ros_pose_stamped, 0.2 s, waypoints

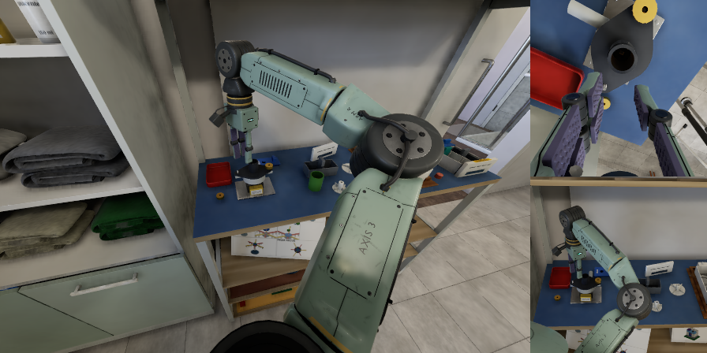R 717 79 155, 0 0 -100, -76 -65 0, 32. Camera 242 2 451, 78 2 -63, 3 -100 0
pose: {position: {x: 0.7166, y: 0.0792, z: 0.1550}, orientation: {x: -0.910, y: 0.416, z: 0.002, w: 0.001}}
gripper: {position: 0.0317}

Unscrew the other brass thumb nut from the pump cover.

pose: {position: {x: 0.7297, y: 0.0452, z: 0.1531}, orientation: {x: -0.793, y: 0.609, z: 0.000, w: 0.000}}
